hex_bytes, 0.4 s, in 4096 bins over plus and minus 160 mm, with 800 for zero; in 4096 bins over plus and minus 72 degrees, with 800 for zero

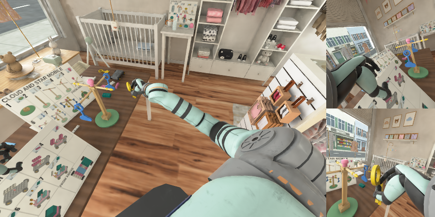R -149 433 510, -68 71 17, -10 -32 94, 0, tips 14 29 90, 16 45 92, 5 37 56. L -456 434 171, 16 82 54, 56 38 -74, 23, tips 13 -15 91, 13 -63 91, 5 -37 62. Base. Head -34 46. Camera 747, 2 74 67, 100 -2 0

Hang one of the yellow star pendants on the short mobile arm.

8918CCBDC7A3874A88FFF80180C7F58037FD7F38008117DF7F68017FD800800800B72800800800800800800800800800800800800800800
